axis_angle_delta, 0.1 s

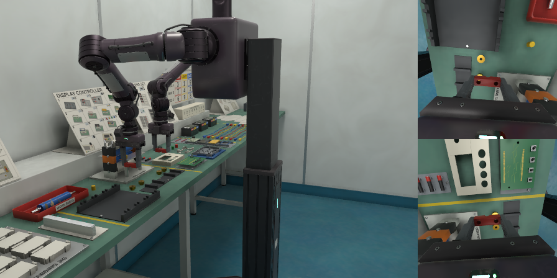R 403 -143 99, 0 0 -100, -100 0 0, 57. L 403 104 99, 1 0 -100, 100 0 1, 57. Base. Camera -420 1302 525, 37 -90 -22, -93 -38 -1

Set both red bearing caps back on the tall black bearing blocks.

right position: 1.5 0.8 4.9; rotation: -0.35 0.93 0.12 0.2; gripper: 4.7
left position: 1.5 -0.8 4.9; rotation: 0.56 0.82 0.11 0.2; gripper: 4.6
base: 0.0 0.0 0.0
